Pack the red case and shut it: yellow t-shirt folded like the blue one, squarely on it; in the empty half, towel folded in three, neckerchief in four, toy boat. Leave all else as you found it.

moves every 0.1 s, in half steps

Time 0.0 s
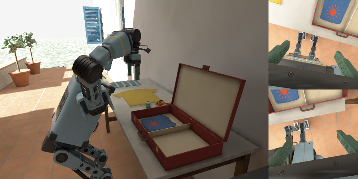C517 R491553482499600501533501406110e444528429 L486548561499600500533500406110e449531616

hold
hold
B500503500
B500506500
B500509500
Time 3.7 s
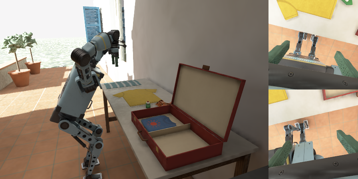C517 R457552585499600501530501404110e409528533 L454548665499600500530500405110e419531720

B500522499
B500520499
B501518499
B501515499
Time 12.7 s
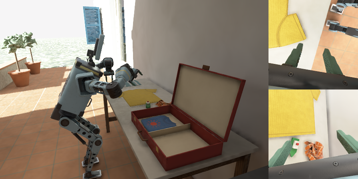C517 R502602642547569555564430533110e458588539 L428621709500600500404500471050e413580783

R429580511475514561500e537474543
R429570501470514553500
R434556492469514546500
R439546486468514538500
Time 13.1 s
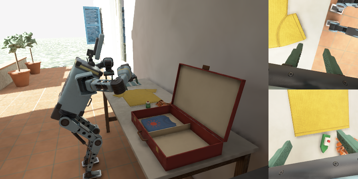C517 R488616641521592533587467536110e465584548 L428622709500600499404500471050e413579784

R447532482469514531500e515462530
R452526479472512525500e510460527
R460516478473512521500e510470525
R464512479477510518500e510480523
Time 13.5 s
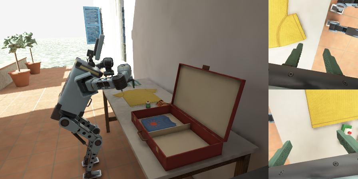C517 R478620637506599511594490532110e468578554 L428621709500600500404500471050e413580783

R473508482480508513500
R479506485483506509500
R486502490489504506500
R493502495494502503500
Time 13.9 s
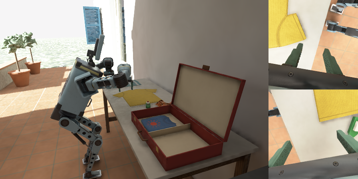C517 R474621634501600501596499529110e469576557 L428622709500600499404500471050e413580783

hold
hold
hold
B509502500
B523505500
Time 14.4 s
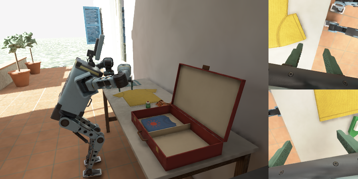C517 R474621634501600500596499529110e470575558 L428621709500600500404500471050e414580784

R507502503498500502500 B537507500
R509504505498500502500 B541508500
B536507500
B521504500
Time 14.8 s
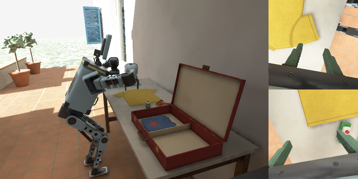C517 R490622642500600500596500529110e485575566 L444622717499600499404499471050e428580792

hold
hold
hold
hold
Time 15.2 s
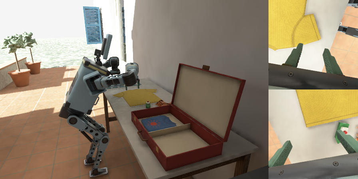C517 R490621642500600500596500529110e486575566 L443621717500600500404500471050e429580792

hold
hold
hold
R498528500500500500487 L500528500
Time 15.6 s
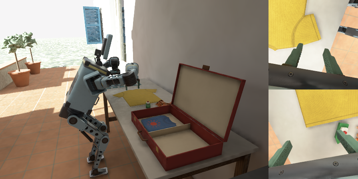C517 R490621642500600500596500529110e486575566 L444622718500600499404500471050e429580792

R498556500500500500470 L500556500
R500574498 L500574500
R500576498500500500469 L498576500
R498578500e504532497 L498578500e498528500
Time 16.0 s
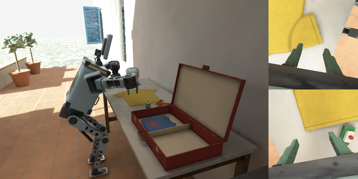C517 R490635642500600500596500529066e487582565 L444636718500600499404499471050e430589793

R496578501500498500484e504530499 L498578500e498542500
R496574499e502528500 L500572500
R498566498e504530499 L500564500500500500500
R500538500 L500538500
